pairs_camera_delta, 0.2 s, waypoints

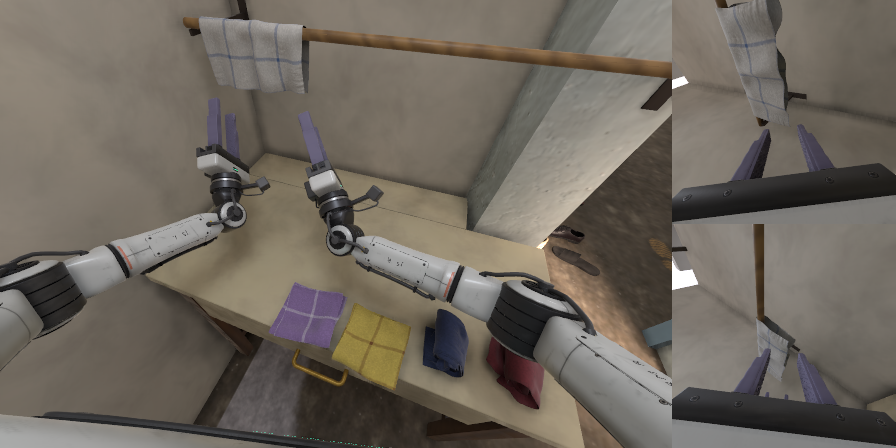R -57 -210 545, -30 -93 21, 20 15 97, 49. L -270 -267 602, -13 -98 18, 20 15 97, 50. Base. Head 6 49. Camera 1356, 0 -66 -75

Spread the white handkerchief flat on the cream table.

R: position x=-5 y=-14 z=+2 rotation rx=+1.4 ry=+0.4 rz=-0.3 grip=-3 | L: position x=-4 y=-15 z=+5 rotation rx=+1.3 ry=+0.4 rz=-0.4 grip=-3 | base forward=+0 left=+0 turn_left=+0.0
